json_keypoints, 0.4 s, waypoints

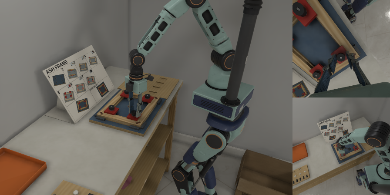R 308 354 66, 1 3 -100, -99 12 0, 38. Base. Camera -371 1191 772, 51 -70 -50, -80 -61 4
{"arm": {"points": [307.5, 350.8, 185.9, 336.9, 350.3, 66.0, 279.4, 357.5, 65.9]}, "base": [0.0, 0.0, 0.000]}

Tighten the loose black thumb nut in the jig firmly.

{"arm": {"points": [306.6, 350.3, 186.0, 327.3, 374.8, 66.7, 288.3, 331.9, 65.3]}, "base": [-0.1, 0.0, 0.000]}
